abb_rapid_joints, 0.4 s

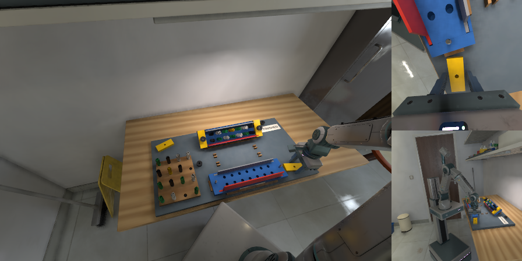R joints 11 32 21 114 -18 38 -110, 518 42 39, 0 0 -100, 75 66 0, 48. Torso joints 485. Base. Head 40 50. Camera -17 200 671, 49 41 -77, 64 -77 0
MoveAbsJ [11.3,32.0,20.7,113.7,-18.1,37.6,-110.1], vmax, fine, tool0;
g_MoveTo 48.0;
Set_torso [484.7];
Set_base [0.0,0.0,0.0];
Set_head [40.0,50.2];

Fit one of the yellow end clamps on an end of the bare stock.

MoveAbsJ [11.1,32.3,20.5,113.8,-18.3,37.2,-109.8], vmax, fine, tool0;
g_MoveTo 8.0;
